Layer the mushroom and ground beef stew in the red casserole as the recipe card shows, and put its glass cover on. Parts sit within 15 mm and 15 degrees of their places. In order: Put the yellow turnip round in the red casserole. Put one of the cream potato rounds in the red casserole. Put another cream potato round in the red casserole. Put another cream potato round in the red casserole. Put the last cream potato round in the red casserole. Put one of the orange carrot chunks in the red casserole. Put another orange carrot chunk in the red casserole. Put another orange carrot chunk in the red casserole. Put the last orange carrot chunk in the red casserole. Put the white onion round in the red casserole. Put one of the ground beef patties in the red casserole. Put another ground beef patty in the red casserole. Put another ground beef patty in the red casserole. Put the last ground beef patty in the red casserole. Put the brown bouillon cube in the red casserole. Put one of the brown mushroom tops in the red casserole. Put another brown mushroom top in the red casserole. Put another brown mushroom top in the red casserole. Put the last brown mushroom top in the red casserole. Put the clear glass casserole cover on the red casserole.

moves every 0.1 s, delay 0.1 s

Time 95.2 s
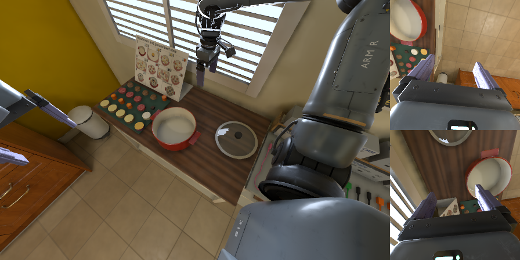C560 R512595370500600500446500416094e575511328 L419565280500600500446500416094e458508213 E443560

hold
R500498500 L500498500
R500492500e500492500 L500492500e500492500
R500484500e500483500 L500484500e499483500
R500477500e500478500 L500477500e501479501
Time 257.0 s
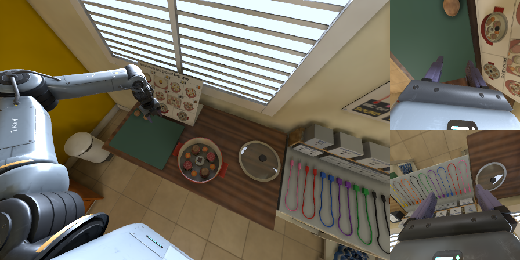C564 R637594230500600500412500548094e600510165 L439667351500600500576500565055e387568309 E529564

L459517529501492501500
L467521524501493501500
L475525517500493500500
L486521510500494500500
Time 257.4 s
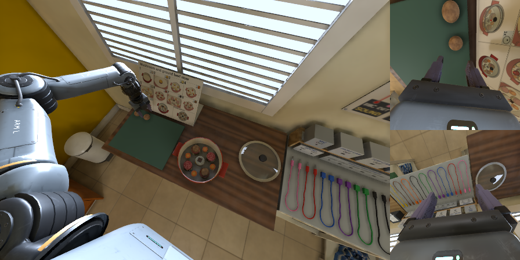C564 R637594230500600500412500548094e600510165 L421674364500600500568500573055e386570309 E529564

L495514504501496500500
L500507501501498500500
hold
hold
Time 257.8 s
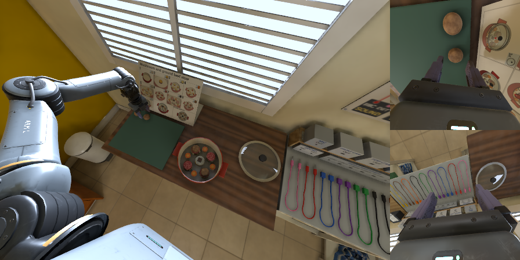C564 R637594230500600500412500548094e600510165 L417681367500600500563500578055e388573310 E529564

L500500500
L500501500
L501507501
L502513501
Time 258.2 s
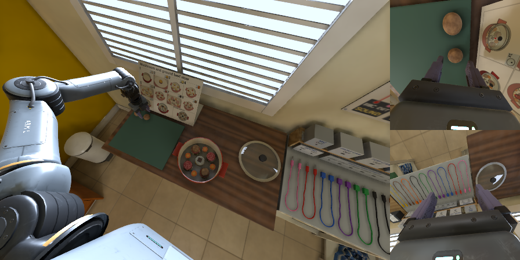C564 R637594230500600500412500548094e600510165 L417681367500600500563500578055e388573310 E529564

L501519500
L500522500
L500517500
L500510500500500500480
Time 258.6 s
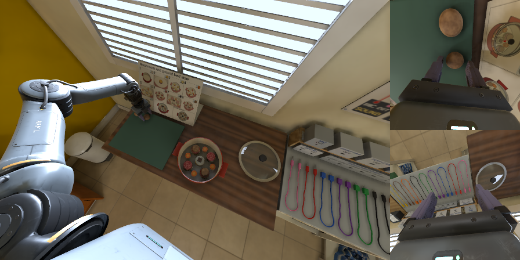C564 R637594230500600500412500548094e600510165 L418690367500600500563500578055e391577312 E529564

L499505500
L500503500
hold
hold
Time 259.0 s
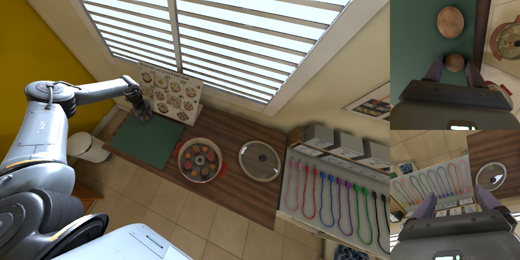C564 R637594230500600500412500548094e600510165 L418692367500600500563500578050e393579312 E529564

hold
hold
hold
hold
L500492500500500500495
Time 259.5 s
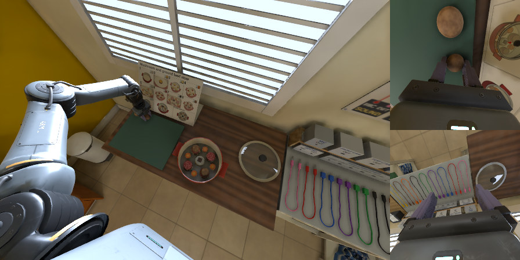C564 R637594230500600500412500548094e600510165 L418692367500600500563500578039e393579312 E529564

L501481499
L504469494
L511462487500499500500e484479494
L521464477500496500500
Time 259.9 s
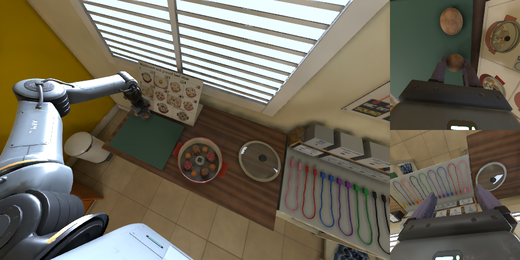C564 R637594230500600500412500548094e600510165 L419684366500600500563500578039e389575310 E529564

L528471468499493500500
L532479463499490500500
L534484461499487500500
L535488460499486500500
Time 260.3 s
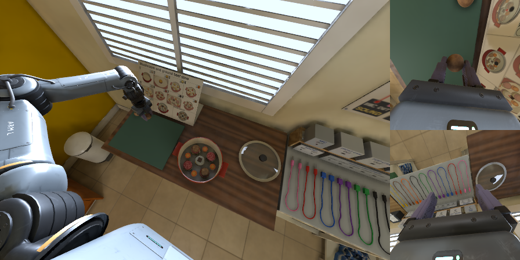C564 R637593230500600500412500548094e600510165 L430670353500600501555499584039e383569307 E529564

L536491459499486500500
L537494459500485500500e510498507
L536496460500485500500e514497510
L536496459499485500500
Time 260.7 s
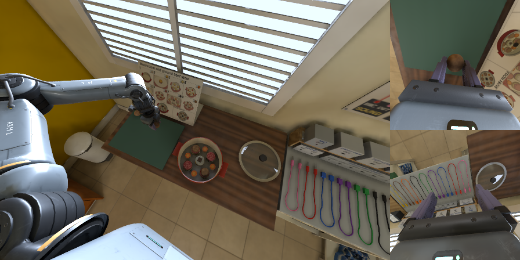C564 R637594230500600500412500548094e600510165 L446666335500600501535499594039e384569308 E529564

L535497459499485500500
L536498460499486499500
L536499460500486499500e533500516
Re500500499 L536500459500485500500e541493517
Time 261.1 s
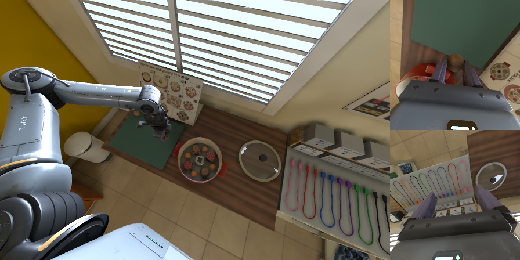C564 R637593230500600500412500548094e600510165 L462664317500600500513500599039e394569314 E529564

L535500459499485500500e545495516
L535500460499485500500e549500513
Re499500500 L535501460500485500500e554495510
L531503464500485500500e553497506
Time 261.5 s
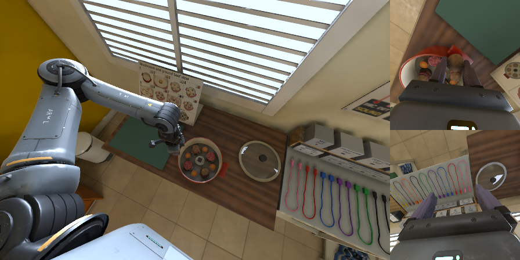C564 R637594230500600500412500548094e600510165 L478664298500600500490500599039e415568320 E529564

L526505471500486500500e541503501
Re501501499 L517507481499488499500
L508507490499492500500
L504505498500496500500
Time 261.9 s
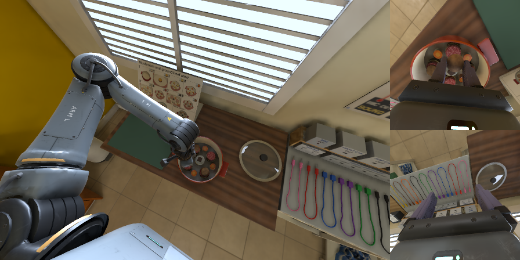C564 R637592230500600500412500548094e600509165 L489665285500600500470500595039e434566322 E529564

hold
hold
hold
L500506500
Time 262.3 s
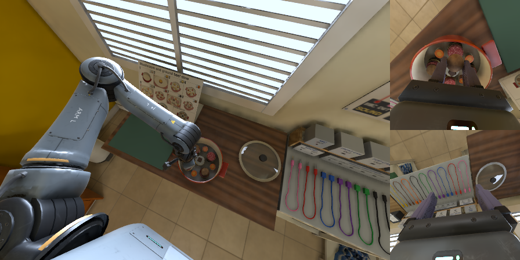C564 R637593230500600500412500548094e600510165 L490668285500600500466500594039e435569322 E529564

L500513500
L500520500
L500525501
L500524501
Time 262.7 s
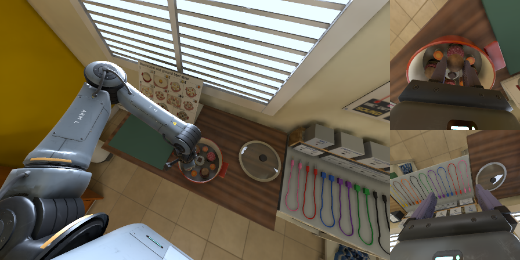C564 R637593230500600500412500548094e600510165 L490673285500600500466500594039e436572322 E529564

L500518500
L500512500
L500507500500500500510
L500503500
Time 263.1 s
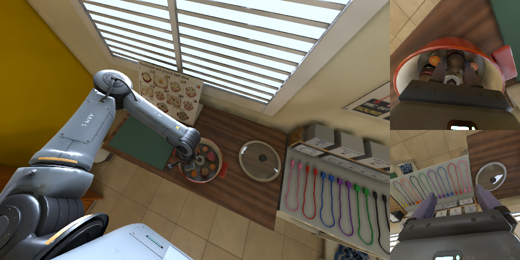C564 R637593230500600500412500548094e600510165 L490681285500600500466500594039e437578321 E529564

hold
hold
hold
hold
L500492500
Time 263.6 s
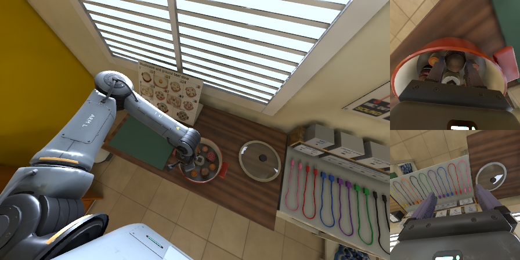C564 R637593230500600500412500548094e600510165 L490682285500600500466500594049e437579321 E529564

L500481500
L499469501
L496462504500500500506
L485467514
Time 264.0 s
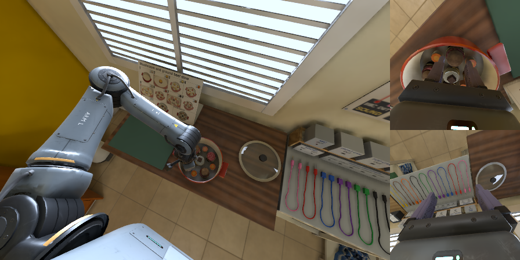C564 R637593230500600500412500548094e600510165 L490674285500600500466500594049e435574322 E529564

L475476525e459478499
L467486533e450485495
L463494537e445492491
L461499538e447497487
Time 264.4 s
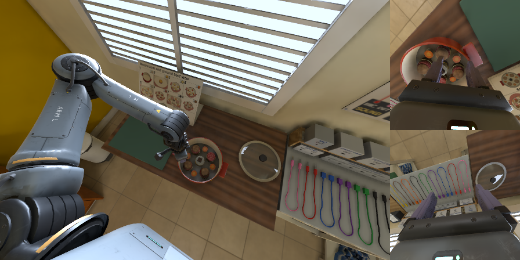C564 R637593230500600500412500548094e600510165 L480663295500600500466500594055e418565321 E529564

L461500539e452497485
L460501538
L461501539
L461502538
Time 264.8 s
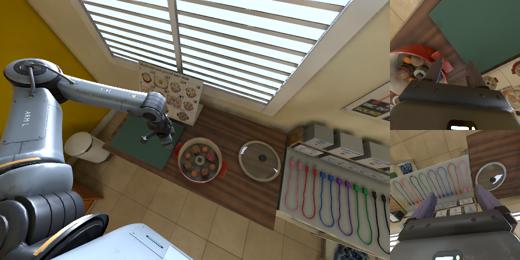C564 R637594230500600500412500548094e600510165 L463663312500600500466500594055e396565314 E529564

L462500539
L461501539
L461502538
L461503538
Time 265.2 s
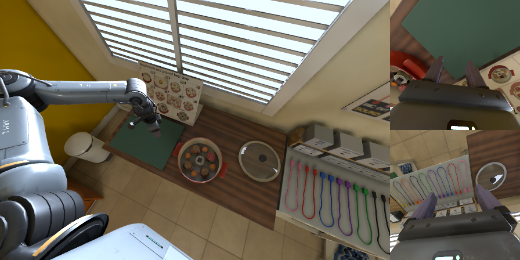C564 R637594230500600500412500548094e601510165 L445664330500600500466500594055e382566307 E529564

L462504539
L462505539e496500495
L462506538e499499499
L462507538e502501502
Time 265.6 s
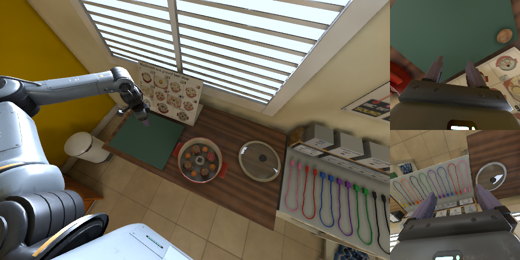C564 R637594230500600500412500548094e600510165 L428665347500600499466500594055e378566303 E529564

L462509538e506501506
L463513538
L464517536
L470521530
